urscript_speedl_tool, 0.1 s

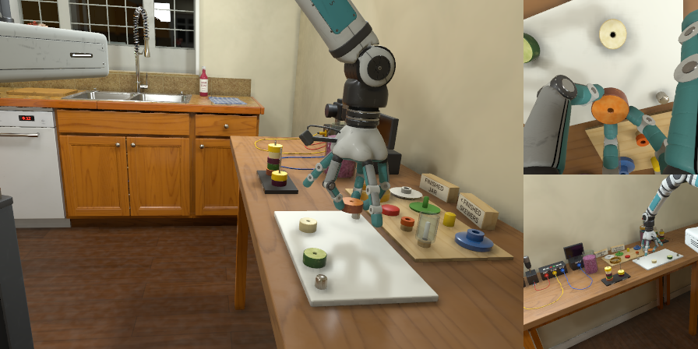R 188 257 682, 0 100 0, 89 0 45, 37, tips 0 -27 145, 105 -34 136, 15 21 146, -16 22 146, -105 -34 136. Camera 341, 2 30 95, 100 -5 0

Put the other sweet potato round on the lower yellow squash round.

speedl(in_tool([0.187, 0.013, -0.110, 0.00, 0.00, 0.00]), a=5)
rq_move(219)
set_thumb([0.000, 0.000, 0.000])
set_index([-0.014, 0.004, 0.003])
set_middle([0.000, 0.000, 0.000])
set_ring([0.000, 0.000, 0.000])
set_little([0.017, 0.006, 0.005])
